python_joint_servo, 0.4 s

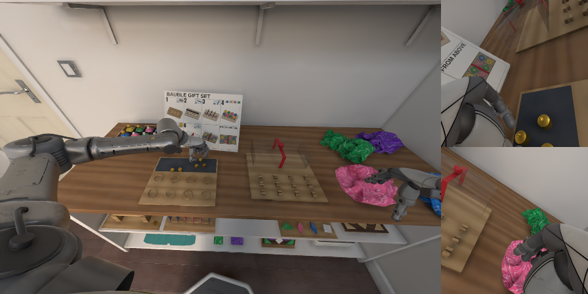R joints 52 108 -59 125 -106 45 -134, 477 -401 959, 0 0 -100, 100 0 0, 104, tips 9 -10 133, 25 112 135, 6 113 135, -11 113 131. L joints 46 69 -61 117 64 -44 15, 610 247 828, 0 -1 -100, -70 72 0, 15, tips 16 -29 122, 18 -72 124, 7 -47 80, -11 -43 71. Torso joints 666. Base. Head 14 42. Camera 135 20 1371, 72 18 -67, 24 -97 0
right.servo_j([0.902, 1.883, -1.024, 2.177, -1.843, 0.788, -2.346])
right.gripper.move(0.104)
right.move_thumb(0.009, -0.010, 0.133)
right.move_index(0.025, 0.112, 0.135)
right.move_middle(0.006, 0.113, 0.135)
right.move_ring(-0.011, 0.113, 0.131)
left.servo_j([0.811, 1.201, -1.056, 2.035, 1.125, -0.773, 0.269])
left.gripper.move(0.015)
left.move_thumb(0.016, -0.029, 0.122)
left.move_index(0.018, -0.072, 0.124)
left.move_middle(0.007, -0.047, 0.080)
left.move_ring(-0.011, -0.043, 0.071)
torso.move(0.666)
base.move(0.000, 0.000, 0.000)
head.move(0.244, 0.733)

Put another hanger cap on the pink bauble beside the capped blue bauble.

left.servo_j([0.789, 1.180, -1.064, 2.019, 1.089, -0.760, 0.274])
left.gripper.move(0.003)
left.move_thumb(0.018, -0.037, 0.122)
left.move_index(0.019, -0.064, 0.124)
